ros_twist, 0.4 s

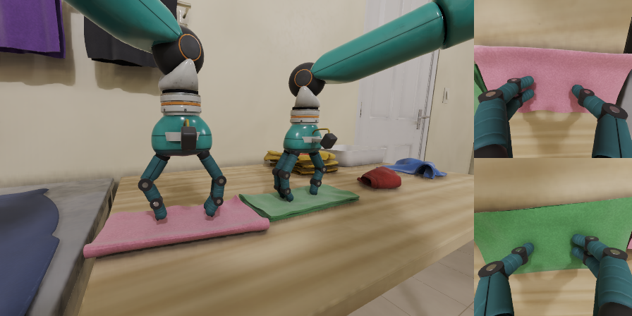R 529 -340 804, 1 0 -100, -2 100 0, 60, tips 0 -39 146, 12 38 147, -12 38 147. L 503 -83 816, 1 -1 -100, 10 100 -1, 60, tips 0 39 146, 12 -38 147, -12 -38 146. Base. Head -23 9. Camera 178 -36 944, 91 -39 -15, -39 -92 0

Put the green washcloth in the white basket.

right_twist: {linear: {x: -0.001, y: -0.001, z: -0.011}, angular: {x: 0.00, y: 0.00, z: 0.00}}
right_gripper: {position: 0.055}
right_thumb: {thumb_x: 0.000, thumb_y: 0.015, thumb_z: -0.001}
right_index: {index_x: 0.000, index_y: -0.009, index_z: -0.001}
right_middle: {middle_x: 0.000, middle_y: -0.011, middle_z: -0.001}
left_twist: {linear: {x: 0.000, y: 0.000, z: 0.000}, angular: {x: 0.00, y: 0.00, z: 0.00}}
left_gripper: {position: 0.060}
left_thumb: {thumb_x: 0.000, thumb_y: 0.000, thumb_z: 0.000}
left_index: {index_x: 0.000, index_y: 0.000, index_z: 0.000}
left_middle: {middle_x: 0.000, middle_y: 0.000, middle_z: 0.000}
cmd_vel: {linear: {x: 0.000, y: 0.000}, angular: {z: 0.000}}
head: {pan: 0.00, tilt: 0.00}
